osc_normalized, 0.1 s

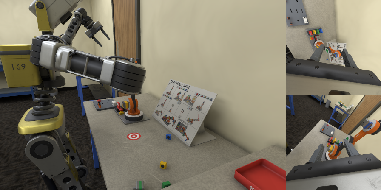R 376 24 1043, 0 93 -36, 74 25 63, 65. L 343 311 1265, 64 0 -77, 72 -33 61, 60. Base. Camera 114 -858 1242, 38 88 -29, 92 -40 -1

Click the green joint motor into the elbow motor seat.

[-0.041, -0.133, -0.069, -0.090, 0.184, -0.093, -0.18, 0.000, 0.000, 0.000, 0.000, 0.000, 0.000, -0.09, 0.000, 0.000, 0.000]
